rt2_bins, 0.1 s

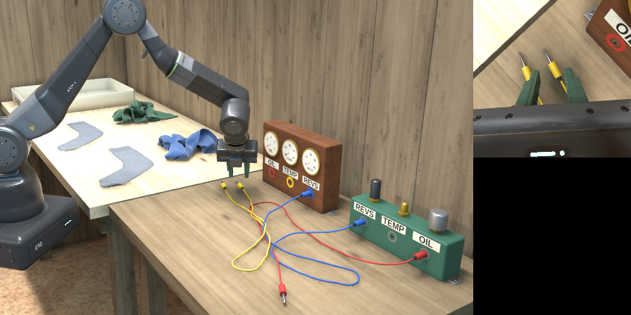R 563 344 917, -8 49 -87, 99 15 0, 34. Base. Camera 923 -1043 1474, -24 91 -34, 97 26 0

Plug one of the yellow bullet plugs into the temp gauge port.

0 129 129 127 128 128 141 176 128 128 128
